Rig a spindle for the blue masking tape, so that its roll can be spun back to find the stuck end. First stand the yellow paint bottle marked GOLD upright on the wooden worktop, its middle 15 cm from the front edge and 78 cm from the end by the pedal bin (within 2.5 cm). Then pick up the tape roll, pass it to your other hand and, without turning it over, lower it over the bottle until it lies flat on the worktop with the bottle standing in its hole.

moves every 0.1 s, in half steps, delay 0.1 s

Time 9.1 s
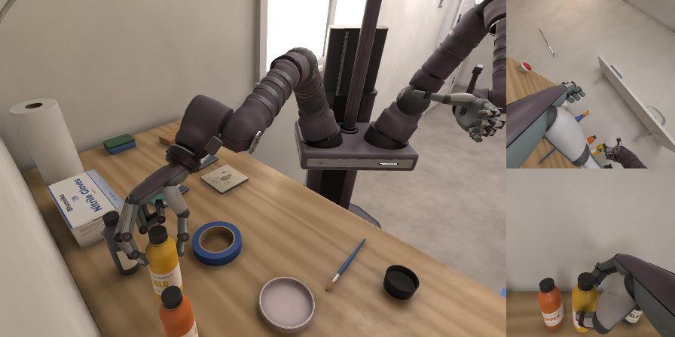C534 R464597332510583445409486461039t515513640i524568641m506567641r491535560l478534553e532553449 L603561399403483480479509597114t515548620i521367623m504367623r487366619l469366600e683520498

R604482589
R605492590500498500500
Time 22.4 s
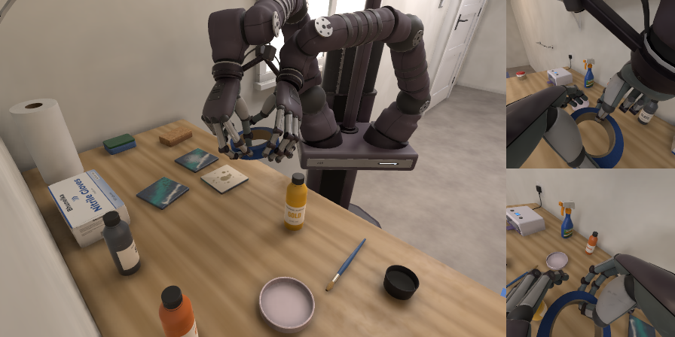C534 R497581386532595496451513414008t516529639i530549640m506554640r491536558l477535552e531521494 L502581396442578477470505595114t515538629i521377632m504377632r487376627l470375609e610538474

L496490507506500485500
L499492506504500489500
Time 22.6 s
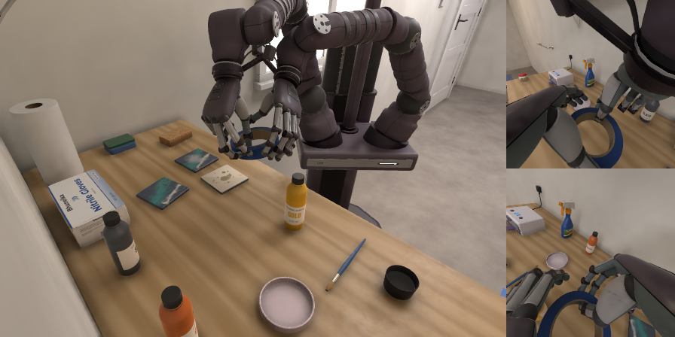C534 R497581386532595496451513414008t517529639i530549640m506554640r491536558l477535552e531521494 L501580396445581478470505595114t515538629i521377632m504377632r487376627l470375609e608540474

hold
Ri488479488
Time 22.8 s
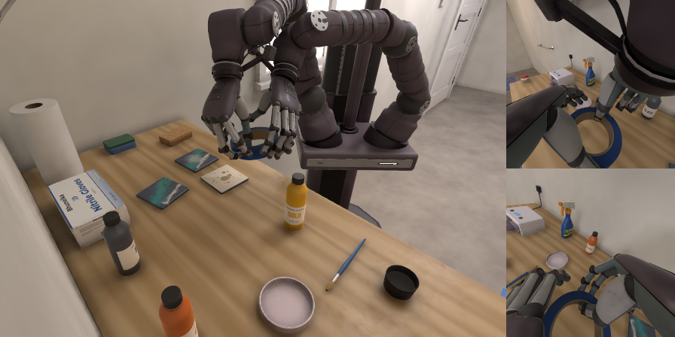C534 R497581386532595496451513414008t517529639i530550640m506554640r491536558l477535552e531521494 L501580397449583480470505595114t515538629i521377632m504377632r487376627l470375609e606541473

hold
hold
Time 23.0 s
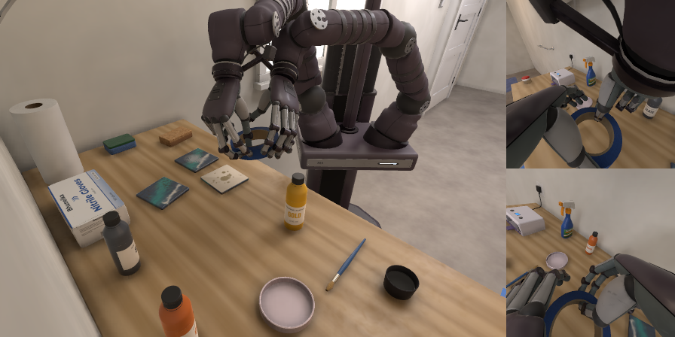C534 R497581386532595496451513414008t517529639i529550640m506554640r491536558l477535552e531521494 L501580397450584480470505595114t515538629i521377632m504377632r487376627l470375609e605542473

hold
Ri493478488
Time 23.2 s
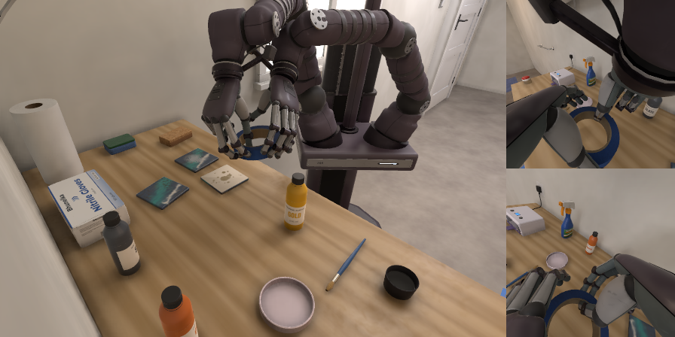C534 R497581386532595496451513414008t517529639i526552641m506553640r491536558l477535552e531521494 L501580397450584480470505595114t515538629i521377632m504377632r487376627l470375609e605542473

hold
hold
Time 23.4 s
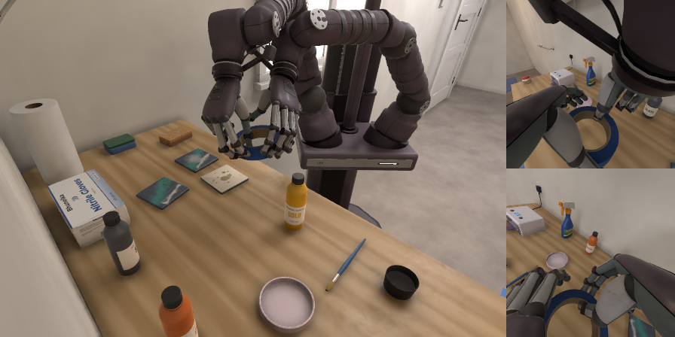C534 R497581386532595496451513414009t518529639i525552641m506553640r491536558l477535552e531521494 L501580397450584480470505595114t515538629i521377632m504377632r487376627l470375609e605542473

L504496505
Rt501538483m499483489
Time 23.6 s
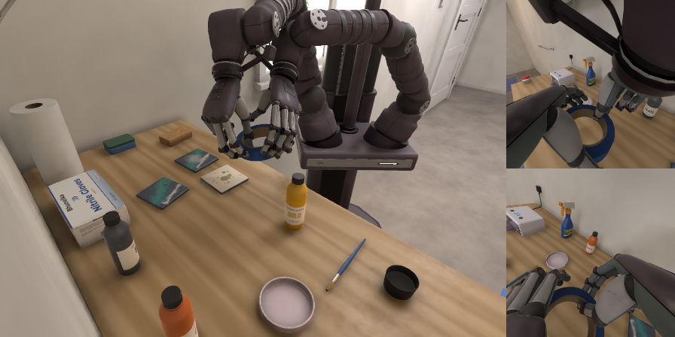C534 R497581386532595496451513414008t520529639i523553641m506551639r491536558l477535552e531521494 L501580397450584480470505595114t515538629i521377632m504377632r487376627l470375609e605542473

hold
hold
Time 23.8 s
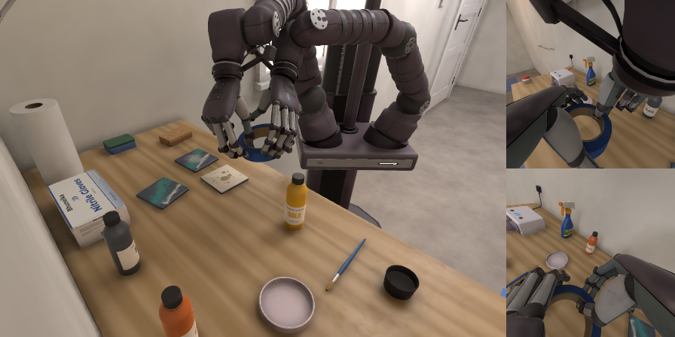C534 R497581386532595496451513414007t521529639i523554641m503549638r491536558l477535552e531521494 L501580397450584480470505595114t515538629i521377632m504377632r487376627l470375609e606542473

Rt499538484
Rt498538483
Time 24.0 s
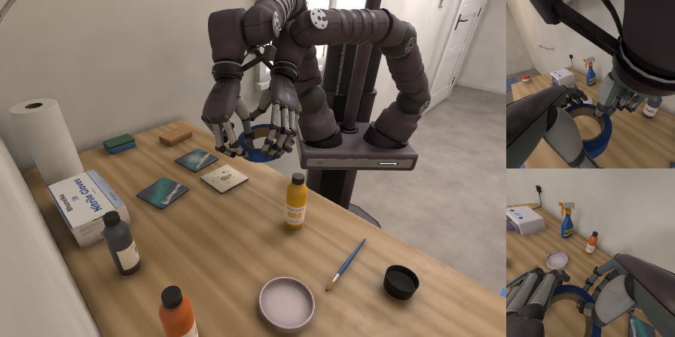C534 R497581386532595496451513414006t521529639i523554641m501547636r491536558l477535552e531521494 L501580397450584480470505595114t515538629i521377632m504377632r487376627l470375609e606541473

Lt500497502i500506504m500506504r500506504l501506505
Rt497538483 Lt500489508i500512508m500512508r500512508l501512508
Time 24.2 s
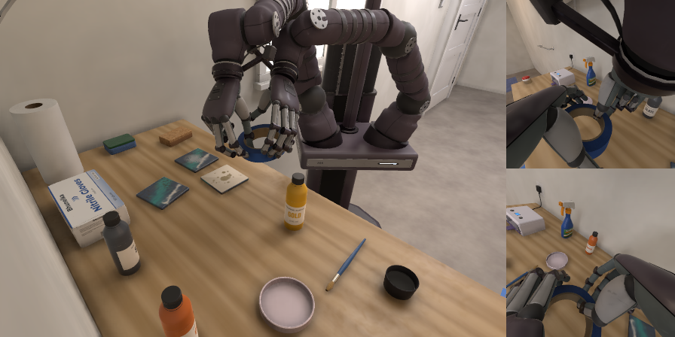C534 R497581386532595496451513414006t520529639i523554641m501547637r491536558l477535552e531521494 L501580397450584480470505595114t515538629i521377632m504377632r487376627l470375609e606541473

Li500512507m500513507r500512507l501512508
Lt500492504i500512504m500498497r500513504l501511506
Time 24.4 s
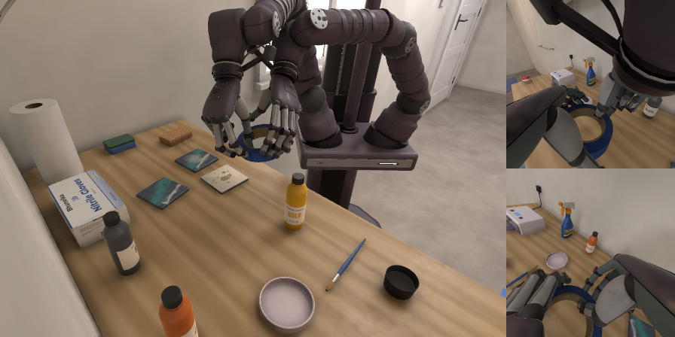C534 R497581386532595497451513414007t519529639i523554641m501548637r491536558l477535552e531521494 L501580397450584480470505595114t515534632i521383636m504381636r487382632l471382614e606541473

Rt498537483m505484490 Lt500489504i500512502m500494495r500513501l501510504
Lt500488504i500498500m500494496r500499500
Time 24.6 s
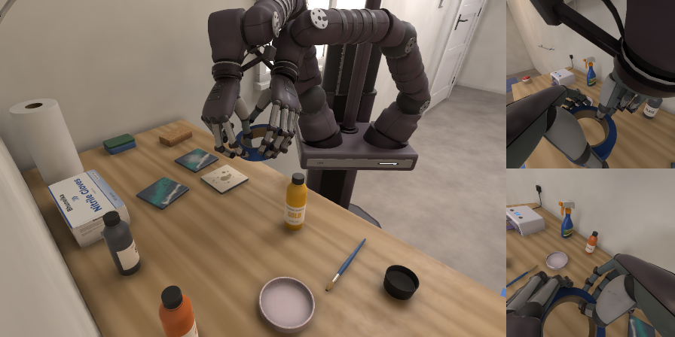C534 R497581386532595497451513414007t517529639i523553641m500550637r491536558l477535552e531521494 L502580397450584480470505595114t515527636i521390640m504385638r487390635l472389618e606541473

Lt500492502l500507501
Li500495499l500506500
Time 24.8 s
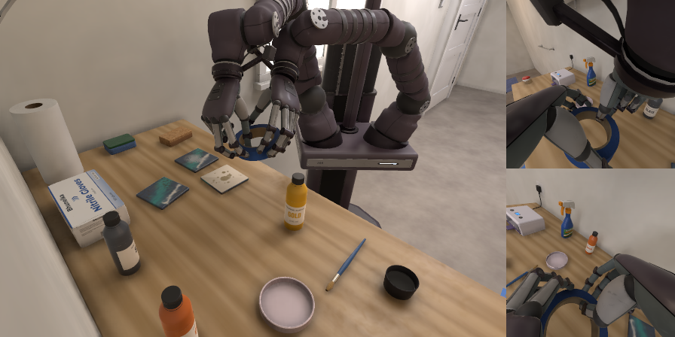C534 R497581386532595497452513414007t516529639i523553641m500551638r491536558l477535552e531521494 L502579397450584480470505595114t515519639i521393640m504379634r487394635l472396620e606541473

Rt499537484 Lt500495500l500505500
Lt500494500l500499500
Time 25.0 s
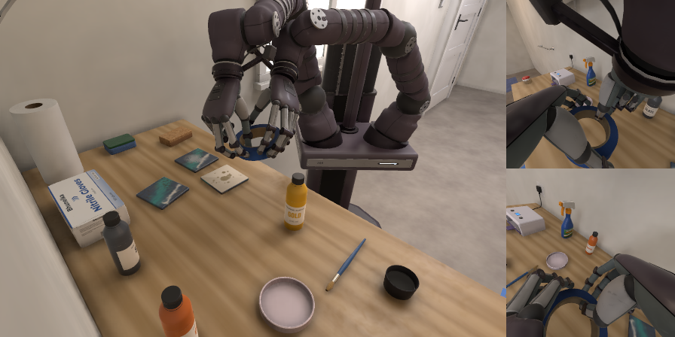C534 R497581386532595496452513414007t515529639i523553641m500551638r491536558l477535552e531521494 L501580397450584480470505595114t515516640i521389640m504379634r487389635l472400620e606541473

Lt500490502i500506502m500503501r500501500l500487498
Lt500475503i499515503m500508501r500503501
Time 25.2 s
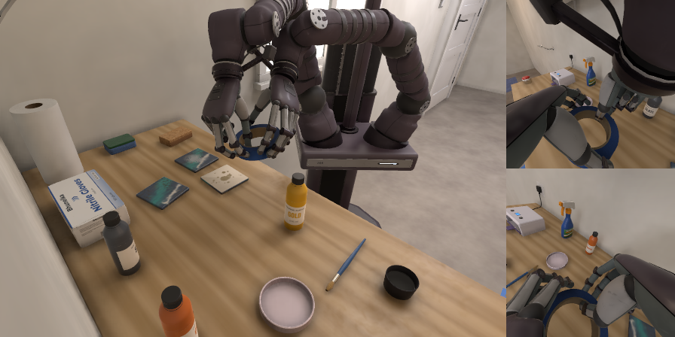C534 R497581386532595496452513414007t515529639i523553641m500551638r491536558l477535552e531521494 L501580397450584480470505595113t515512640i521388639m504379634r487389635l472400620e606541473

Lt501460501i499523503m500512502r500505501
Rt498536484i495476487m505482490 Lt502458499i499524502m500510501r500502501l500501501
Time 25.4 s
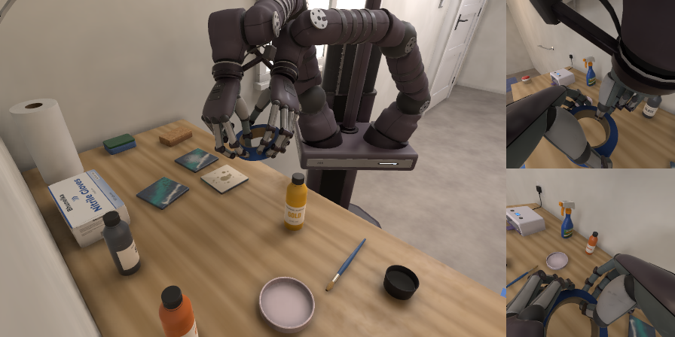C534 R497581386532595496451513414007t515530639i523553641m500551638r491536558l477535552e531521494 L501580398450584480470505595107t514509641i521391640m504383635r487390635l472389618e606541473

Lt502459498i499527502m500509502r501507501l500502501
Ri494475486 Li498520501m501513502r502510502
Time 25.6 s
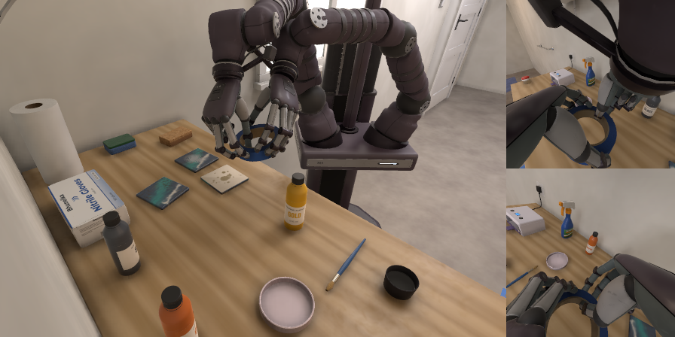C534 R497582386532595496451513414007t515530639i524553641m500551638r491536558l477535552e531521494 L501579398449584480470505595098t515504641i522397641m503385635r486388635l472390619e606541473

Ri491475485 L505500496501500498500t501462497r502511502l500499500
Ll500499500
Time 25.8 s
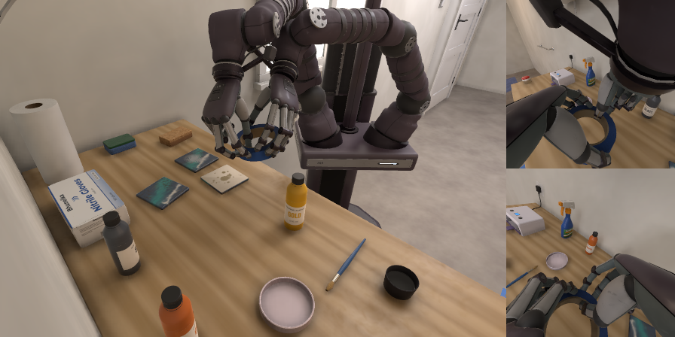C534 R497582386532595496451513414007t515529639i525553641m500550638r491536558l477535552e531521494 L501579398449584480470505595097t516503641i522397641m503385636r486388636l472392620e606541474

Rt498536484i495475486 L506500497i497520501l500501501
hold
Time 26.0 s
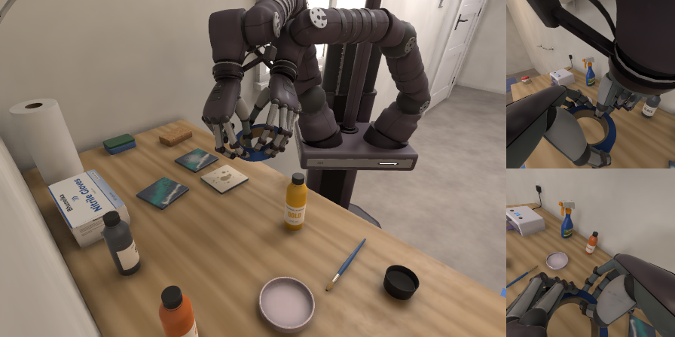C534 R497581386532595496451513414007t515530639i523553641m500551638r491536558l477535552e531521494 L501579398450584480471505595097t516503641i523397641m503385636r486388636l472391619e605541473

hold
R502498505t497519494i496487494m504489494 L507502495t498462497m502514502r503511502l500498499
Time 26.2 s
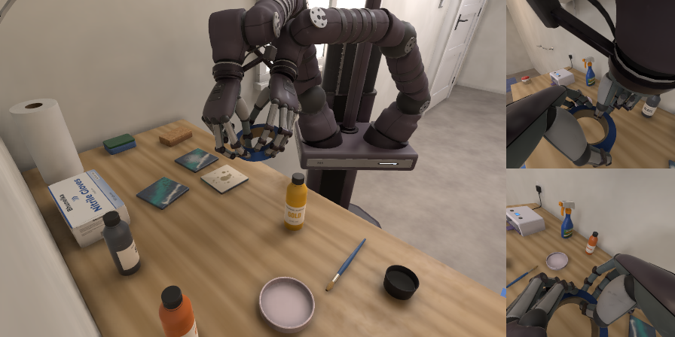C534 R497581386532595496451513414007t515530639i525553641m500550638r491536558l477535552e531521494 L501579398450584480471505595098t517503641i522397641m503384636r486388636l472393620e606541473

R504498505t499500500i499500500m500499500 L510502494
Rt500498500i499502500m499502500 Lt497469498i497517501m502510501r503508501
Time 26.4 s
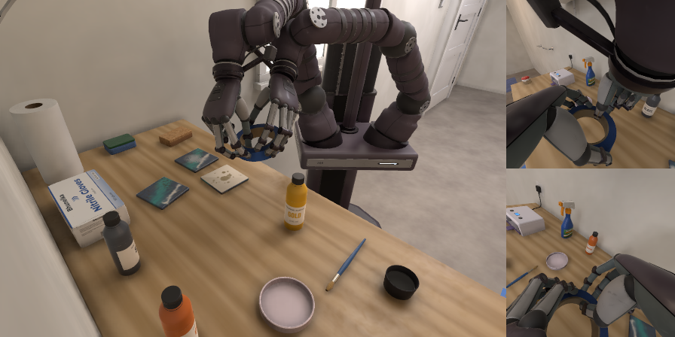C534 R497582386532595496451513414007t515529639i526553641m500551638r491536558l477535552e531521494 L501579398450584480471505595099t517504641i522396641m503384636r486388636l472393620e606541473

Rt499496500i499503500m498504500 Lt496478500i497512501m502507501r503507501
Rt500490500i499509499m499511500r500498503l500499503 Lt496488500i497508501m502505501r503506501l500501500
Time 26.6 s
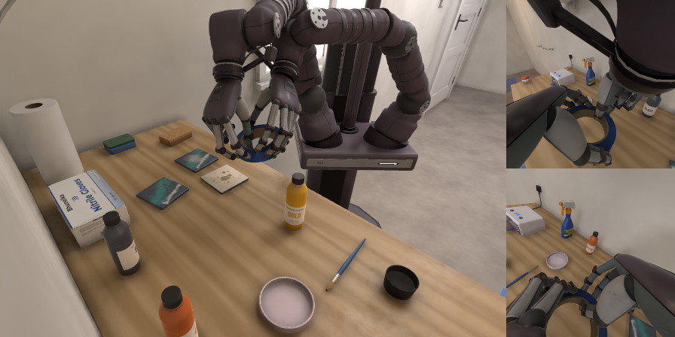C534 R497582386532595497451513414011t515528639i525556642m499552639r491536558l477535552e531521494 L502580398450584480471505595099t516503641i522396641m503383636r486387636l472391619e606541473

R503494504t500490500i499511498m503514501r500497507l501497506 Lt497497500i497503501m502504501r503505501
R500478500t500494500i499508498m505508501r500496508l501497507 Lt500485500i497508501m502509501r503511502l500499499
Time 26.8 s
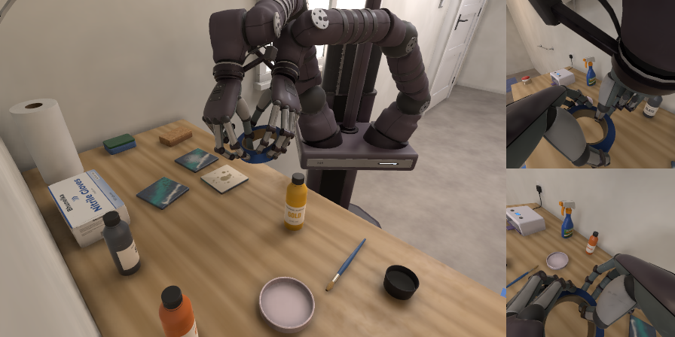C534 R497582386532595497451513414019t515524639i524559642m499557639r491536558l477535552e531521494 L502580397450584480470505595098t514503641i522396641m504383636r487387635l472392620e606541473

R496458495i499502500m504502501r500499507l501499506 Lt501468499i498516501m501513501r502513502l500496498
R470440492500504500500m504500501r500499505l500500504 Lt501461497i498519501m500514501r502513502
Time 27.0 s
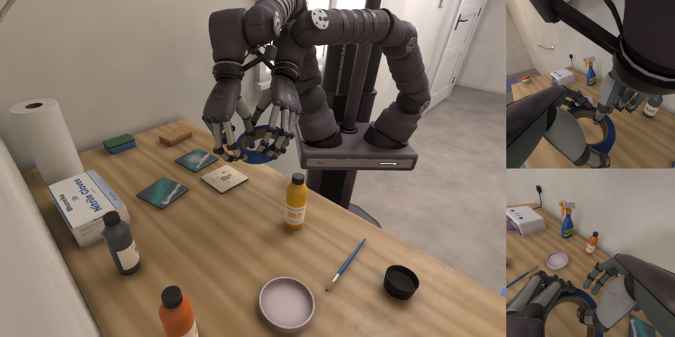C534 R497581386532595496451513414033t515518639i524567640m502566640r491533564l478532558e531521494 L502580397450584480470505595099t514504641i521397642m504384636r488388636l472394621e606541473

R441432490500508500500i500498501l500500503 L504498500499500502500i498520501l500497499
R406444492500514500500r500500502 L516500495498500504500t499467498i498519501m501511501r502509501l499500500e512486507
